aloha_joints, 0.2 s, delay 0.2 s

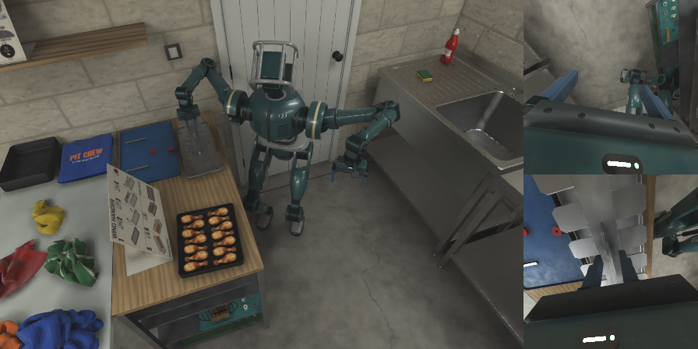R joints 68 137 -52 137 -63 92 149, 155 -435 988, 0 1 -100, -61 79 1, 30. L joints -1 111 16 110 115 -95 24, 351 410 1026, 0 0 -100, 0 -100 0, 110. Torso joints 307. Base. Camera 1244 399 1998, -63 -26 -73, -33 94 -6
[-0.025, 1.939, 0.273, 1.917, 2.002, -1.662, 0.423, 1.00, 1.186, 2.383, -0.916, 2.398, -1.096, 1.614, 2.602, 0.27, 0.307, 0.000, 0.000, 0.000]

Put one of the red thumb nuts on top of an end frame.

[-0.029, 1.943, 0.275, 1.918, 2.004, -1.660, 0.424, 1.00, 1.149, 2.297, -0.822, 2.213, -1.082, 1.735, 2.448, 0.36, 0.308, 0.000, 0.000, 0.000]
